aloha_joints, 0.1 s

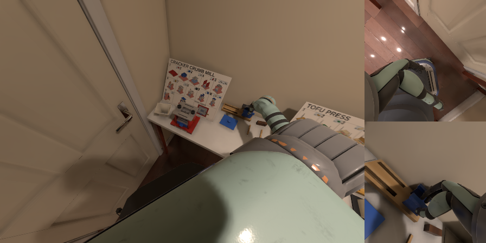R joints -17 42 20 85 38 -64 61, 267 -654 927, 0 0 -100, 54 -84 0, 22, tips 13 22 104, 18 57 105, 4 57 105. L joints -7 9 -22 31 94 -17 66, 160 204 618, 53 -68 -51, 27 -43 86, 81, tips 13 10 103, 18 -89 104, 3 -90 105. Torso joints 444. Base. Head -29 57. Camera 51 -35 1563, 47 -26 -84, -48 -88 0
[-0.115, 0.153, -0.385, 0.534, 1.635, -0.302, 1.151, 1.00, 0.013, 0.010, 0.103, 0.018, -0.089, 0.104, 0.003, -0.090, 0.105, -0.292, 0.732, 0.347, 1.481, 0.663, -1.119, 1.057, 0.27, 0.013, 0.022, 0.104, 0.018, 0.057, 0.105, 0.004, 0.057, 0.105, 0.444, 0.000, 0.000, 0.000, -0.499, 0.999]

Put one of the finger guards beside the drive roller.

[-0.115, 0.153, -0.385, 0.533, 1.635, -0.302, 1.151, 1.00, 0.013, 0.010, 0.103, 0.018, -0.089, 0.104, 0.003, -0.090, 0.105, -0.293, 0.732, 0.347, 1.483, 0.661, -1.119, 1.058, 0.27, 0.013, 0.023, 0.104, 0.018, 0.056, 0.105, 0.003, 0.057, 0.105, 0.444, 0.000, 0.000, 0.000, -0.499, 0.999]
